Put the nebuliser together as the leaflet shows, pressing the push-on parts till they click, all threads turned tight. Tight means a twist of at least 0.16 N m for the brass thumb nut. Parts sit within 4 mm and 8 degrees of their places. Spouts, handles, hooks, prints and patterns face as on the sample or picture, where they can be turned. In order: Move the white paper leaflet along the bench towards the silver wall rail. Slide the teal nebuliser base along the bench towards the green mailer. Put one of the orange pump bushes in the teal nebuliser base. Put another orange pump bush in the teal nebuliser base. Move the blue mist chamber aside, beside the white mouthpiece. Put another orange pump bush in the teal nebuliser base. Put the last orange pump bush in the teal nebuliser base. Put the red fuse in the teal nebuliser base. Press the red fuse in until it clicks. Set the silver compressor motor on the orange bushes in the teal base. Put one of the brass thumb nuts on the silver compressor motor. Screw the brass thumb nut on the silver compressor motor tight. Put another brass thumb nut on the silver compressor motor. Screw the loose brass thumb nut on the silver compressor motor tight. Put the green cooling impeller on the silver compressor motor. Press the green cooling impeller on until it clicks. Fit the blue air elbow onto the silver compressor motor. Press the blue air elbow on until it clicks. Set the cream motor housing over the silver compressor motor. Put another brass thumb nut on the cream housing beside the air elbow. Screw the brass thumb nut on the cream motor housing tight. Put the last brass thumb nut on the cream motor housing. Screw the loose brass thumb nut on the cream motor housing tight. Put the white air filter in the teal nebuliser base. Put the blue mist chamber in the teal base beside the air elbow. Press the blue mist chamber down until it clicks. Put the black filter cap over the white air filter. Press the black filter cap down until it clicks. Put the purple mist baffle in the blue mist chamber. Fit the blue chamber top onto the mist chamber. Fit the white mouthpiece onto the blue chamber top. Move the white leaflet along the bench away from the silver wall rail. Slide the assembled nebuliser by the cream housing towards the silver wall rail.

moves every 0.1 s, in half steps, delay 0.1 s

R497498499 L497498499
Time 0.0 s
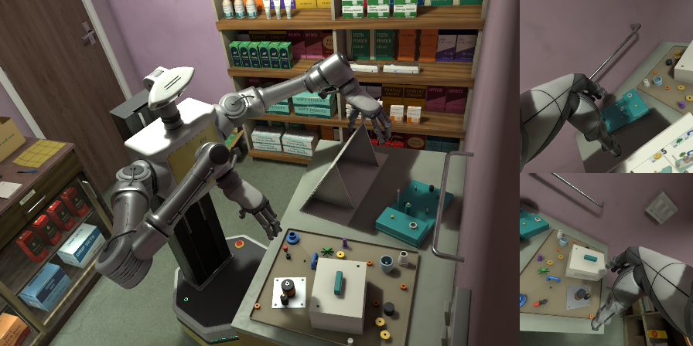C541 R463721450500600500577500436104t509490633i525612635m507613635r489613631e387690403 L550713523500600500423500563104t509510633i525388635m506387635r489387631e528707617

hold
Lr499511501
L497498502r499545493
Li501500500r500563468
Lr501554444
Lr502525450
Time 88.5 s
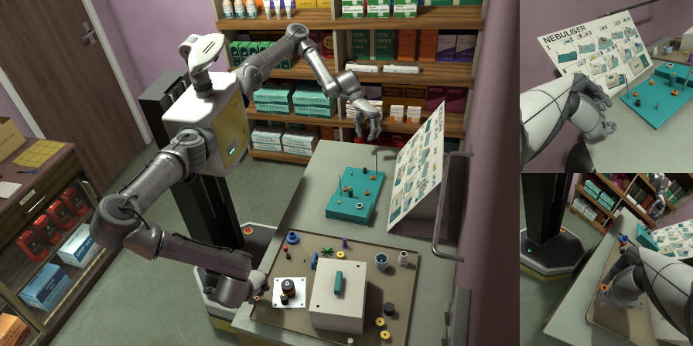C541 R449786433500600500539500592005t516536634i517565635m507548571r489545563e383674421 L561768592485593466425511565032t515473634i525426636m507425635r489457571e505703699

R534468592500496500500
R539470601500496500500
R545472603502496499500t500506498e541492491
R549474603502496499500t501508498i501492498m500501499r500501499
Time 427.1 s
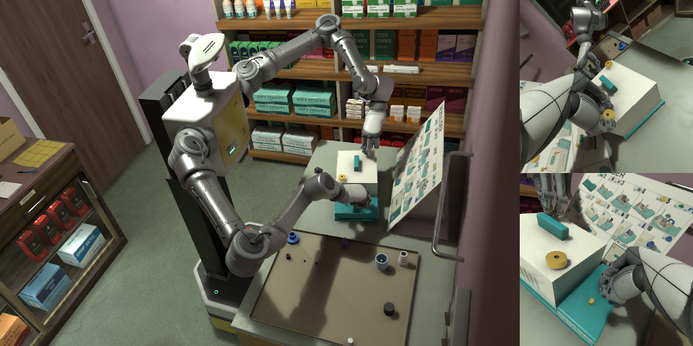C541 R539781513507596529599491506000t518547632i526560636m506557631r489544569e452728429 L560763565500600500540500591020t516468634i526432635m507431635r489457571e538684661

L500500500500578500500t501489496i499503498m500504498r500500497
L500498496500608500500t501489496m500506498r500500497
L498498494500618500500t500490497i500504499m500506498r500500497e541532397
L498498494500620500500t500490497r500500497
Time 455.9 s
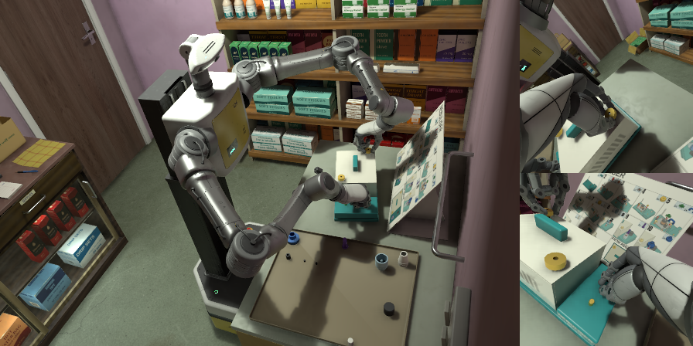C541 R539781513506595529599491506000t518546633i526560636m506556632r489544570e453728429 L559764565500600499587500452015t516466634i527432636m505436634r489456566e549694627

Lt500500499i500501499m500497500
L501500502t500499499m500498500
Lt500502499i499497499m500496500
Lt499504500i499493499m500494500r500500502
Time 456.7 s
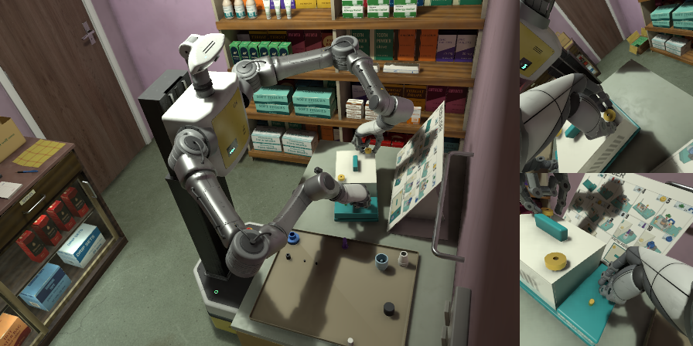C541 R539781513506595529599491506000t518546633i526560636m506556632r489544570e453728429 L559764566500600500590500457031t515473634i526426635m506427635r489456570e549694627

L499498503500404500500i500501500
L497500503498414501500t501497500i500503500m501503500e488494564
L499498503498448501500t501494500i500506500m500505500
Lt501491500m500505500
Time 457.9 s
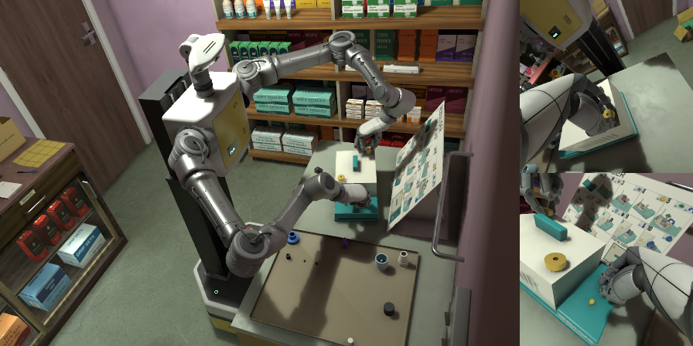C541 R539781513506595529599492506000t518546633i526560636m506556632r489544570e453728429 L559764566500600500600500492014t516464633i526435635m506434635r489456568e548693636

L496498500499566498500t504462481i496519492r500500497
L495498498501560497500t502475490i496512496m502513494r500500499
L495498498502536499500t500495498i499503499m502503499r500500501
Lt500501500i501502499m502499500r500500502
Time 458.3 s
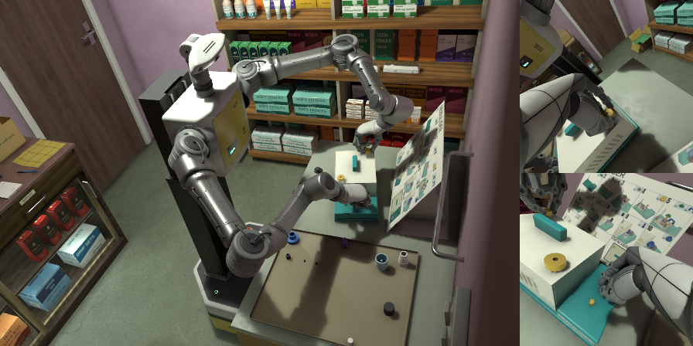C541 R539781513506595529599492506000t518546633i526560636m506556632r489544570e453728429 L559764566500600500589500453013t516463633i526433636m502435634r489456565e549693628

L496498501500504500500t500501500i501502499m502499500
L499500503500500500500t500500499i500502499m501498500
Lt500499500i499501500m500498500
Lt500501500i500498500m500496500
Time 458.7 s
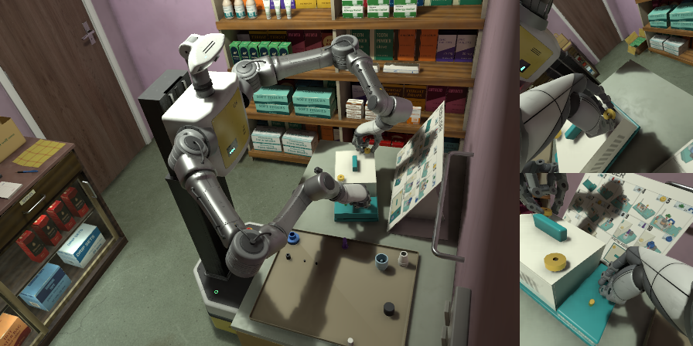C541 R539781513506595529599492506000t518546633i526560636m506556632r489544570e453728429 L559764566500600500588500452019t516467633i527432635m504433635r489456567e549693627

Lt499504500i499495500m501493500r500500502
Lt499505500i499494500m502495500r500500503
Li499496500r500500504
R497518497 L500494500i499497500m502499500
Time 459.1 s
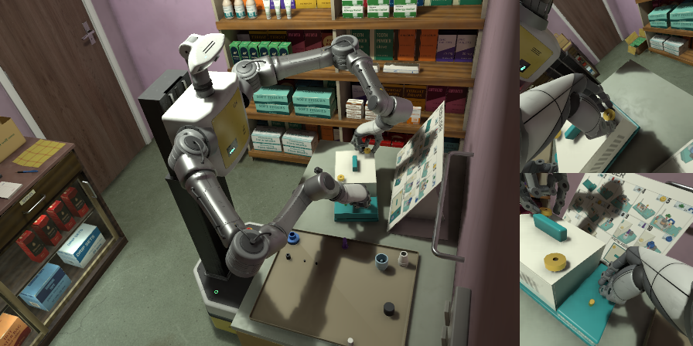C541 R539781513506595529599492506000t518546633i526560636m506556632r489544570e453728429 L559764566500600500588500452028t515471634i526427635m505426635r489457569e549693627

R497508497 L500478500i500499500
R497498497 L499466503500494500500
R497490499 L496470506502484499500
R496482500 L493480509504474499500
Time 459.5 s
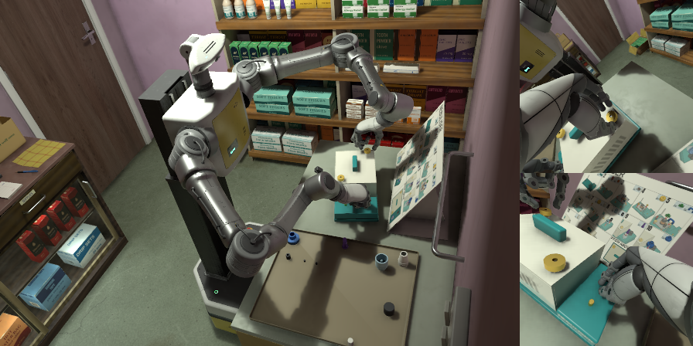C541 R539780513506596529600492506000t517542634i526560636m506557633r489544570e453727429 L559760566500600500589500454031t515473634i526426635m507426635r489456571e549691628

R496474501t500498500i500501500m500503501r500499501e507476497 L492488512504466500500
R496472501 L492492512504460500500
R499472503t500499500 L492494514504458500500e496490523
R498478501 L492496514504460500500
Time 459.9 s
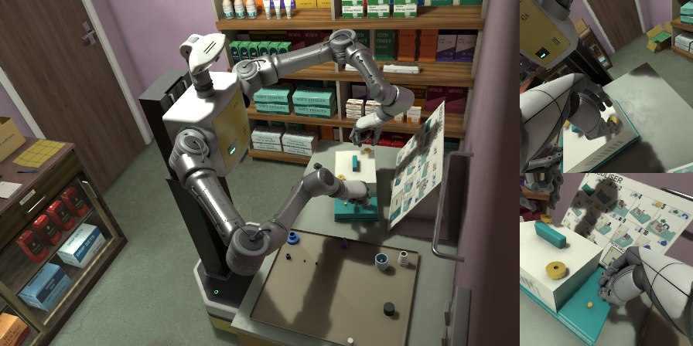C541 R538776513506596529600492505005t517540634i526561635m506561635r489543571e453723428 L558757568500600503597501474031t515473634i526426635m507426635r489456571e548689633

R498486501 L492496514504460500500
R498494501 L492498514505460502500
L492498512503460503500
L492498514503460503500
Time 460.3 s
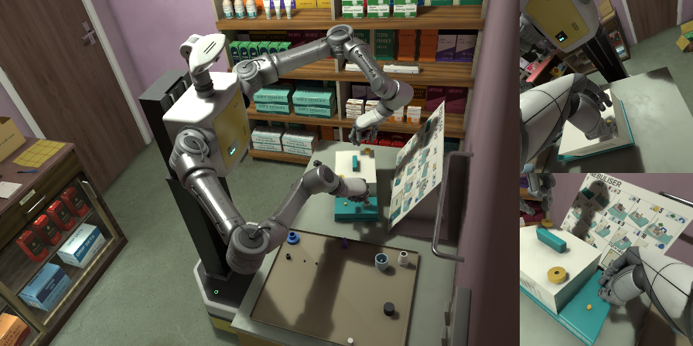C541 R538773513506596529600493505006t517540634i526561636m506562635r489543571e454721427 L557757571498600506600502503031t515473634i526426635m507426635r489456571e547687639

L492498514503460503500
L492498514503460503500e490492531
L492500514503460503500
L494500513503460503500
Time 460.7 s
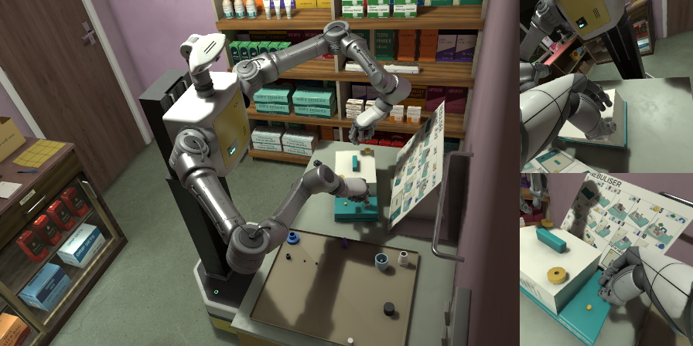C541 R538773513506596529600493505006t517540634i526561636m506562635r489543571e454721427 L555757573494600508595503531031t515473634i526426635m507426635r489456571e544686647

L492500514503460503500
L494498513503460503500
L492500514501460504500
L492500514501460504500e483490534
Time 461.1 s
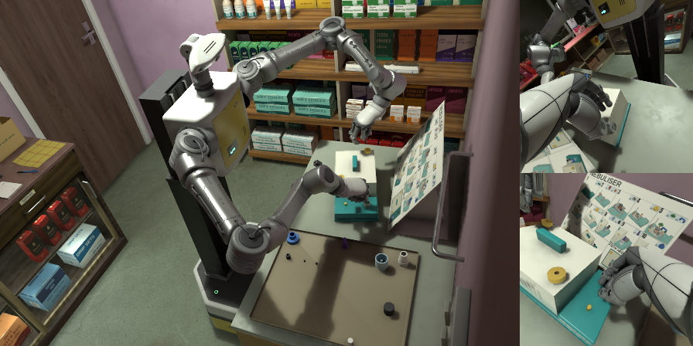C541 R538773513505595529600493505006t517540634i526561636m506562635r489543571e454721427 L554757576490599509582504556031t515473634i526426635m507426635r489456571e541685655

L493500515501460504500
L492500514501460504500
L493500515501460504500
L493500515501460504500
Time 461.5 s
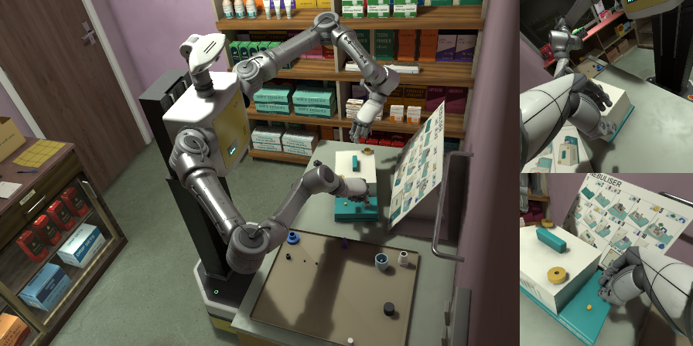C541 R538773513506596529600493505006t517540634i526561636m506562635r489543571e454721427 L552757579484599506560505580031t515473634i526426635m507426635r489456571e537682663

L492500514501460504500
L492502514500460504500
L492502514500460504500e474486533
L493502515500460504500
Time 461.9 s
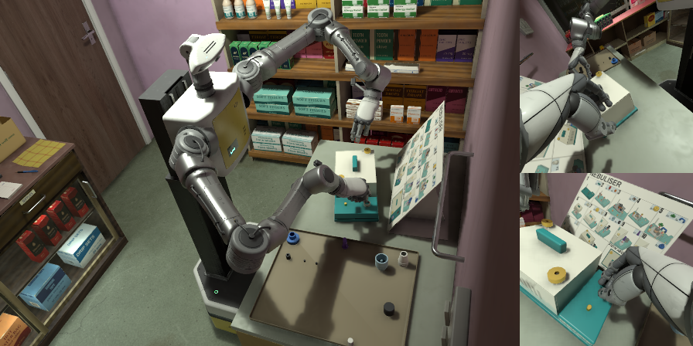C541 R538773513506596529600493505006t517540634i526561636m506562635r489543571e454721427 L551758582480598501535506594031t515473634i526426635m507426635r489456571e531681672

L492502514500460504500
L492502514498460505500
L490502514498460505500
L491502516500460504500
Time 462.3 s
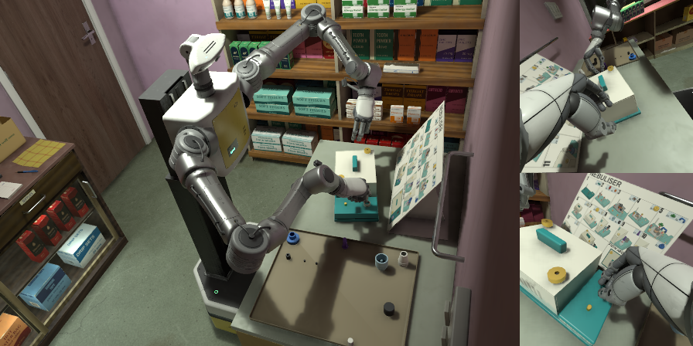C541 R538773513505596529600493505006t517540634i526561636m506562635r489543571e454721427 L550759584477597495507507600031t515473634i526426635m507426635r489456571e525678679

L491502516500460504500
L493504515499460503500
L491506516497460503500e472484521
L490506514497460503500e472486521
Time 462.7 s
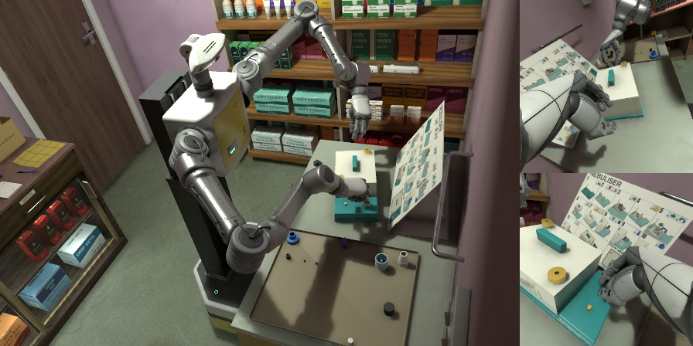C541 R538773513505596529600493505006t517540634i526561636m506562635r489543571e454721427 L549759587477597488482507598031t515473634i526426635m507426635r489456571e518676686

L490504514497460503500
L490506514497460503500
L490506514497460503500
L488506513497460503500
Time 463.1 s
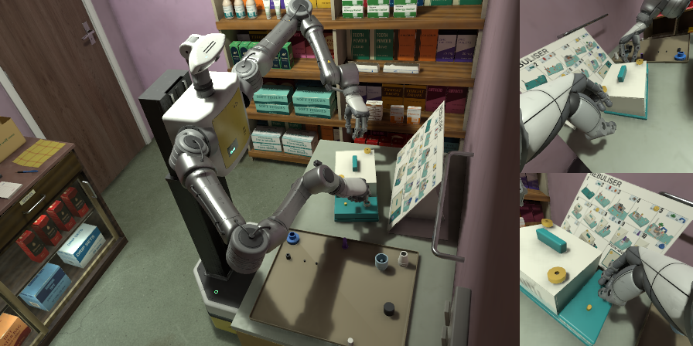C541 R538773513505596529600493505006t517540634i526561636m506562635r489543571e454721427 L548761590479596480455508589031t515473634i526426635m507426635r489456571e511674691

L488506515494460502500
L488508515494458502500
L488510515494458502500
L490510514494460500500
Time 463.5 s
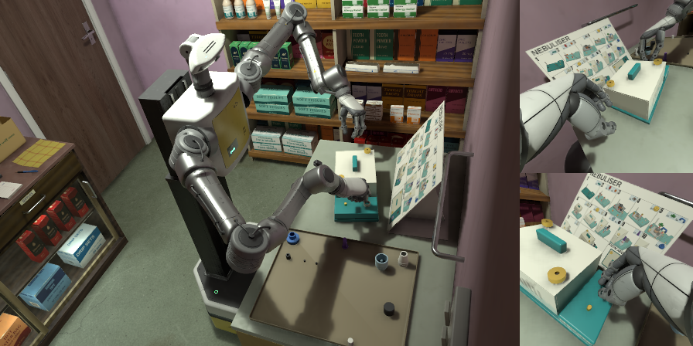C541 R538773513505596529600493505006t517540634i526561636m506562635r489543571e454721427 L546762592483595472431509572031t515473634i526426635m507426635r489456571e504680697

L492514514494460500500
L492516512496462501500
L492520507496468501500
L493520505496478500500
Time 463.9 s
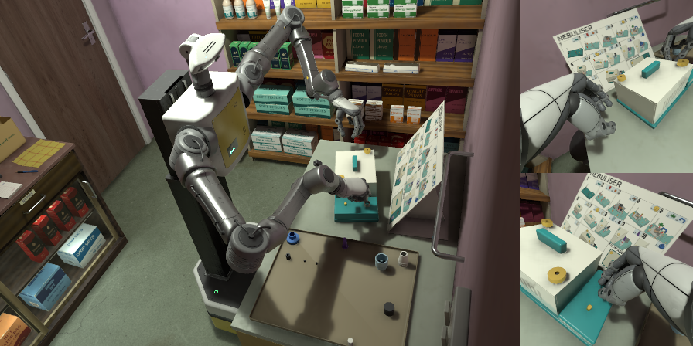C541 R538773513505596529600493505006t517540634i526561636m506562635r489543571e454721427 L545766595492593465413511547031t515473634i526426635m507426635r489456571e501684701

L495512504497488499500
hold
L497498499
hold
hold
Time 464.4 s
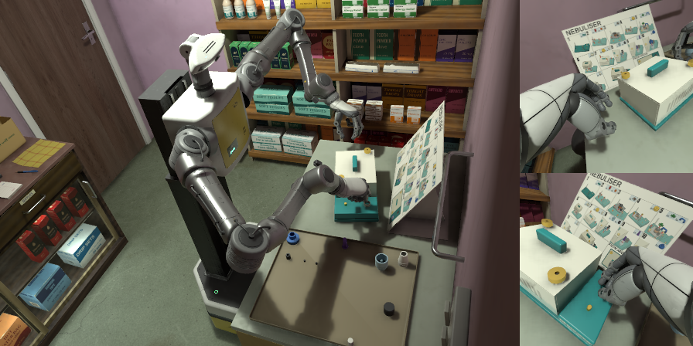C541 R538773513506596529600493505006t517540634i526561636m506562635r489543571e454721427 L544768596495593463409512540031t515473634i526426635m507426635r489456571e501687701

hold
R497498497
hold
hold
hold
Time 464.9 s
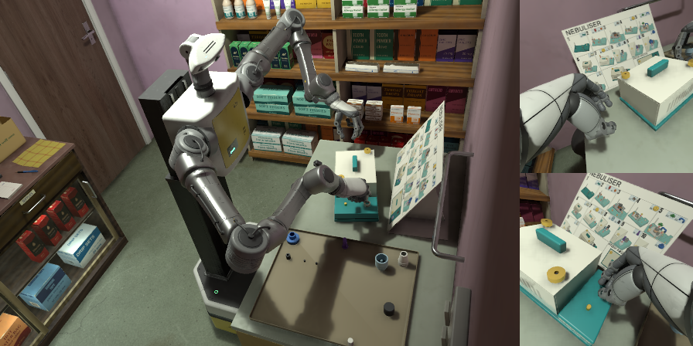C541 R538773513506596529600493505006t517540634i526561636m506562635r489543571e453721427 L544768596495593463409511540031t515473634i526426635m507426635r489456571e501687701

Ri500501500
Rt499492502i500510503m500495496
Rt496476503i498527504m499485480
Rt494464502i495539501m500483460
Rt494463498i492537496m500491455
Rt496475497i493525495m501501467
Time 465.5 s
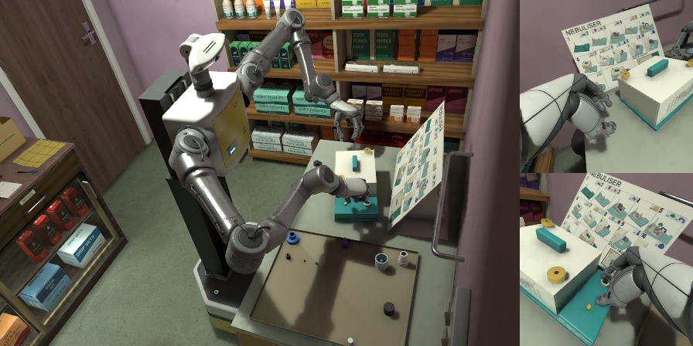C541 R538773513505596529600493505032t513519637i524587640m505546614r489543571e453721427 L544768596495593463409512540031t515473634i526426635m507426635r489456571e501687701

Rt498484496i495512496
hold
hold
hold
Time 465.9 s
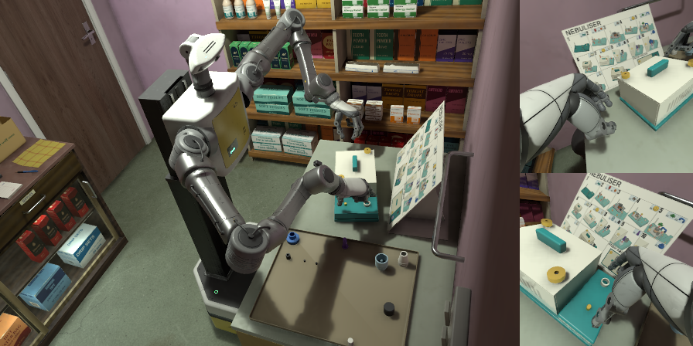C541 R538773513505596529600493505071t509492633i517611634m506547581r489543571e453721427 L544768596495593463409512540031t515473634i526426635m507426635r489456571e501687701

Rt500499500
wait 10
R497498497t500502501i500498501
R496498482498500501500t501506501i500491502
R491498465t502510501i500488502
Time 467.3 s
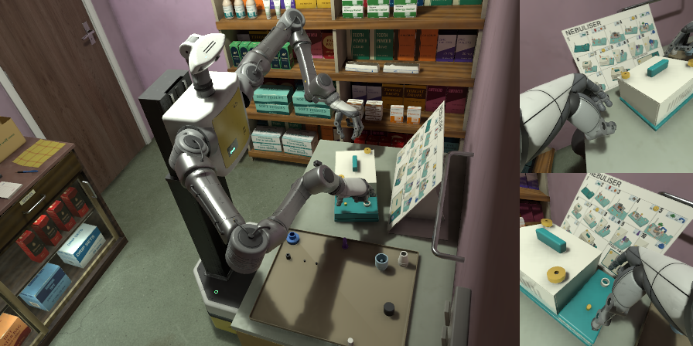C541 R538773512506596529600493505074t509490633i516612634m506547581r489543571e453721427 L544768596495593463409511540031t515473634i526426635m507426635r489456571e501687701

R487498441496500500500t502510500i500487500
R482498423494498500500i500489499
R478498408494498500500t501504499i500491500
R477498398494500502500t501506500i500491500e439450469
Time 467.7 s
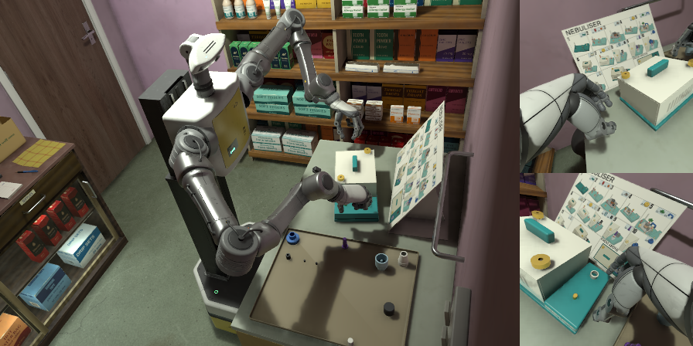C541 R536773502505596526600493506054t511501634i517596635m506547581r489543571e446717423 L544768596495593463409511540031t515473634i526426635m507426635r489456571e501687701

R477498393493500503500t502509500i500490500e441448473
R477498393492498501500t502511500i500489500e445444478
R477500393492498501500t502511500i500489500e442450481
R477500391492500501500t502511500i500489500e448454485
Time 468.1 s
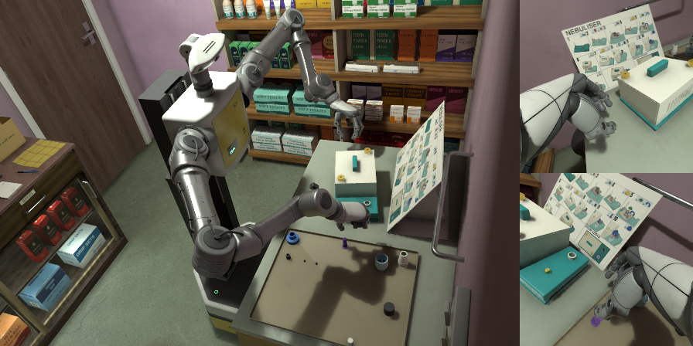C541 R532773480504598521600494507039t512510634i517584635m506547581r489543571e433707417 L544768596495593463409512540031t515473634i526426635m507426635r489456571e501687701

R477498391493500503500t501509500i499495500
R475502392493500503500t501508500i499495500
R478498395492500501500t501508500
R475502394492500501500t499499500i500497500
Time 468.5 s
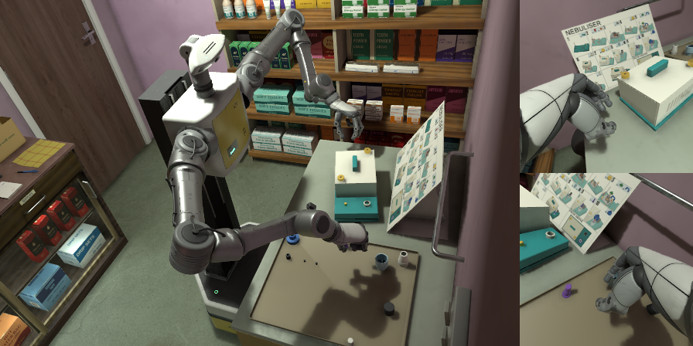C541 R527774458503599517600496508023t514522634i516575636m506547580r489543571e423697414 L544768595495593463409511540031t515473634i526426635m507426635r489456571e501687701

R478502395492498501500t500503499i501492498m500500498r500500499
R477502393490498502500t500501500i500499500m500500499r500500501
R477504393491500503500t501504500m500500501e485470501
R476504396493500503500t500503501m500500501r500500501e494474502
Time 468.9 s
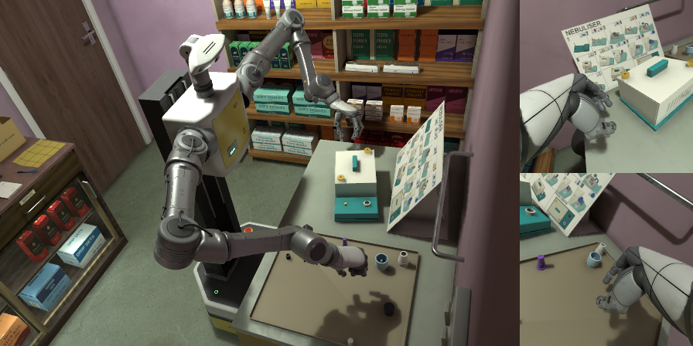C541 R523775436502599511600497509016t515526633i517569635m507547579r489543571e416691414 L544768595495593463409512540031t515473634i526426635m507426635r489456571e501687701

R478506395492500501500t500501500i500499500e496484501
R478508395490498502500t500506499i501493498m500500498r500501498e498496501
R476510396490498502500t500501500i500501500m500501500r500500499e502504499
R478512401492498501500m500500501
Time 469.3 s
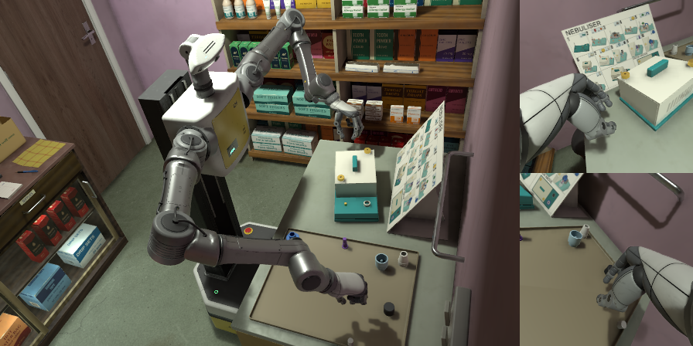C541 R519776414501600506600498510014t515529634i517570635m507547580r489543571e414687414 L544768595495593463409512540031t515473634i526426635m507426635r489456571e501687701

R481516415492500501500i499504501r500500501
R484520433
R488522457496500501500
R494522477
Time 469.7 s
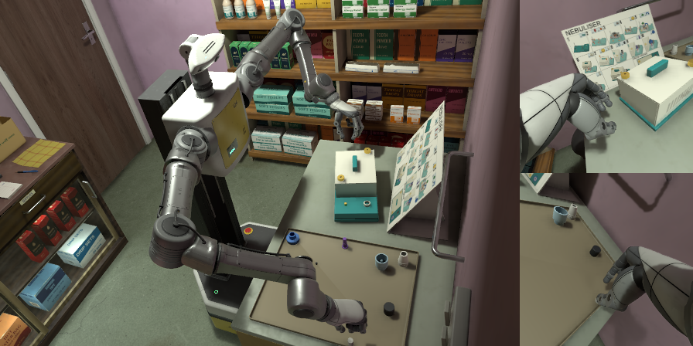C541 R515780396500600501599499510014t515529634i516572636m507547581r489544571e415690414 L544768595495593463409512540031t515473634i526426635m507426635r489456571e501687701

R497514491
hold
R499498503
hold
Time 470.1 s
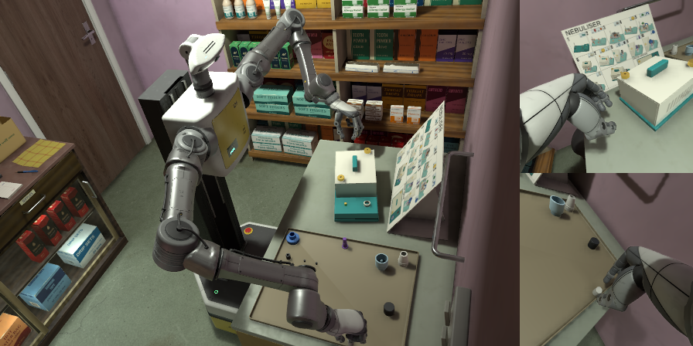C541 R514783392500600501599500510014t515529634i516572636m507547581r489544571e416693414 L544768595495593463409511540031t515473634i526426635m507426635r489456571e501687701

hold
hold
R499498503
R500498504
hold
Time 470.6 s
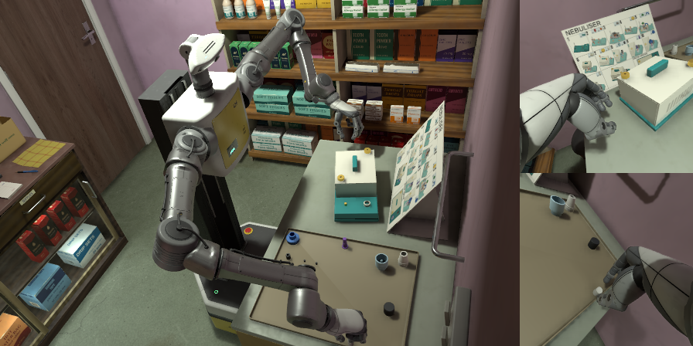C541 R514783393500600501599500510014t515529634i516572636m507547581r489544571e416693414 L544768595495593463409511540031t515473634i526426635m507426635r489456571e501687701

hold
hold
R501508502
R501520502498500501500t500502500i500498500
R501524502t501506500i500495500
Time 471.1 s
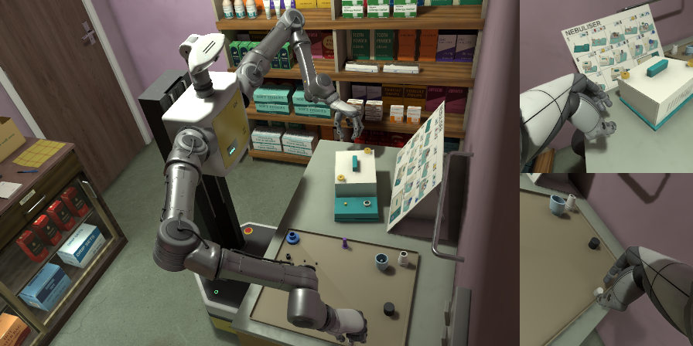C541 R514784393500600500599500510014t515529634i516572636m507547581r489544571e416693414 L544768595495593463409512540031t515473634i526426635m507426635r489456571e501687701

R498518501i500495500
R498510501t501505500i501494500
R498502501t501504500i501495500
Rt500501500i500498500
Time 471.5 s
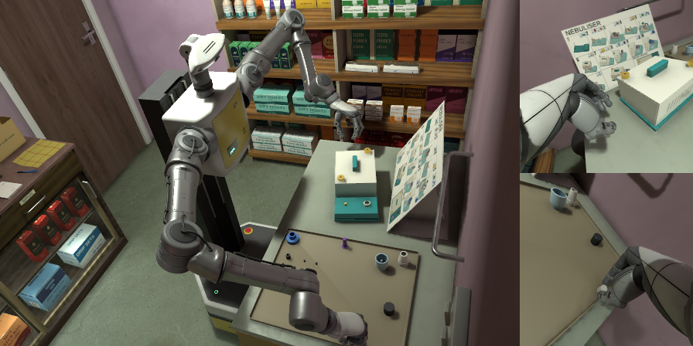C541 R515788393500600500599500510005t516535634i517566636m507547580r489544571e417695414 L544768595495593463409512540031t515473634i526426635m507426635r489456571e501687701

Rt500505499i500494498m500500498r500500499
Rt501507498i501492497m500500496r500500497
Rt500504498i501496498
R499496503t501506498i501496499m500500497r500500497
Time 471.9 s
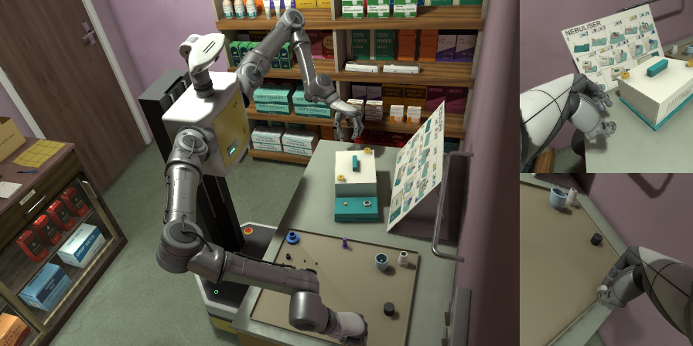C541 R515788393500600500599500510003t516536634i517563635m507547578r489544570e417695414 L544768595495593463409511540031t515473634i526426635m507426635r489456571e501687701

R500484504t500506499m500500497r500500497
R500470513499498498500t500506499i500495499m500500497r500500497
R507464531t500506499i500494498m500500497r500500497e501472502
R512464555500496500500t500506498m500500497r500501497e505470502
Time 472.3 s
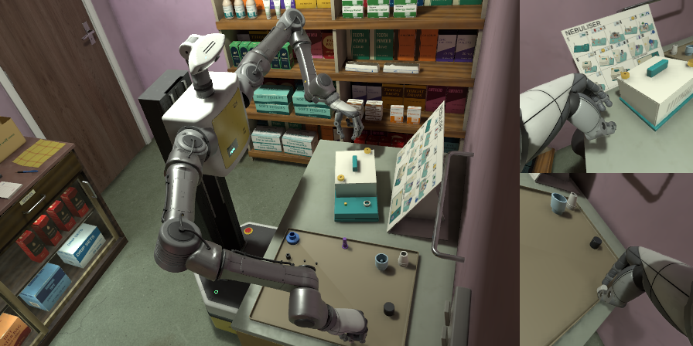C541 R515784394500600499599500511003t516537634i517564635m507547574r489544566e416694414 L544768595495593463409511540031t515473634i526426635m507426635r489456571e501687701

R521466580500494500500t500506498i501493498m500500497
R525470597501494502500t500507498i501493498r500501498
R527472607502494499500t500509498i501491498m500501497r500501498
R528476611502492499500t501510497i502490497r500501498
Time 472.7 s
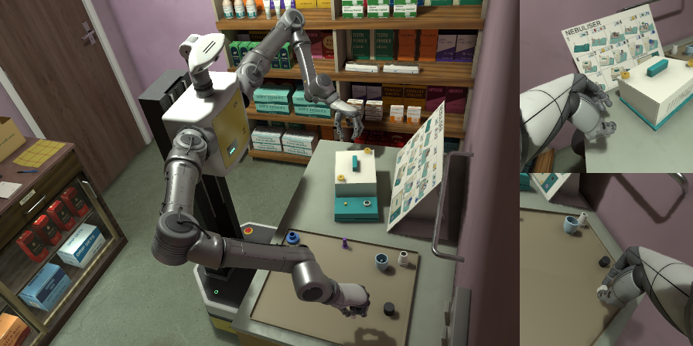C541 R520778411500600499599500514003t516536634i517564635m507547571r489545563e417688414 L544768595495593463409511540031t515473634i526426635m507426635r489456571e501687701

R529480613500492500500t501511497i502489497m500501498r500501498
R530482615500492500500t501511496i502489496m500500498
R530484615502492499500t500511497r500501499e540512504
R528488611502494499500t500511497m500500499e547514506
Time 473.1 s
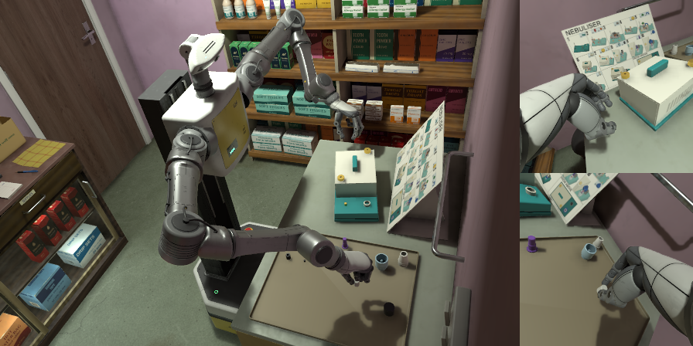C541 R526774434500600499598501520003t516537634i517563635m507548568r489546561e421689415 L544768595495593463409511540031t515473634i526426635m507426635r489456571e501687701

R529488613502494499500t500511497
R529488613502492499500t500511497
R529490613500492500500t500511497
R529490613499492498500t500511497
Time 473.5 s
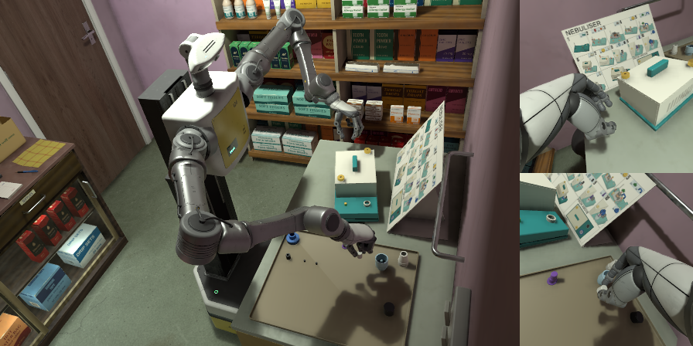C541 R532772454500600500597500524003t516537634i517563635m507548568r489547560e430692416 L544768596495593463409512540031t515473634i526426635m507426635r489456571e501687701

R529492613501492497500t501512497e570522521
R528492611502492499500t501512497i501490497
R528494611500492500500t501512497
R529496613500492500500t501511496
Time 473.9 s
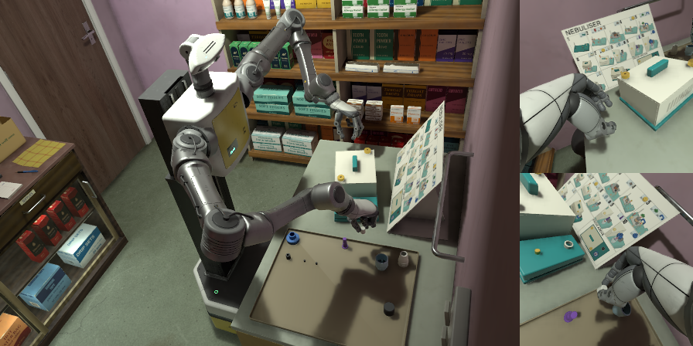C541 R539771480500600500595500530003t516537634i517563636m507548568r489547560e444696420 L544768595495593463409511540031t515473634i526426635m507426635r489456571e501687701

R528498611502492499500t501509497
R528500609502494499500t500507497i501491497
R525502597499494498500t500508498e576520549
R520504582499494498500t501510497i502490497
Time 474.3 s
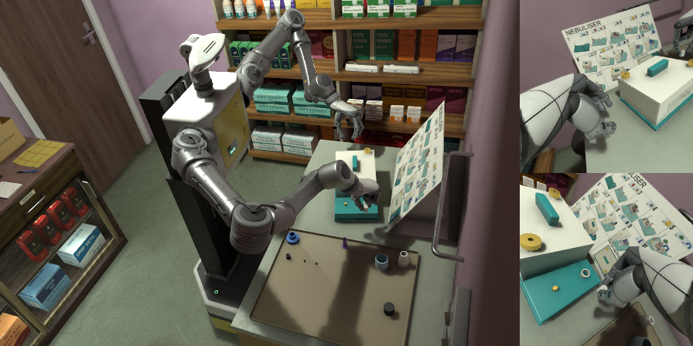C541 R545771502500600500594500534003t516537634i517563636m507548568r489547560e460702428 L544768596495593463409511540031t515473634i526426635m507426635r489456571e501687701

R513512557t501511497
R506516534t501512496i502489496
R503512514t500512496
R499504503t500511496
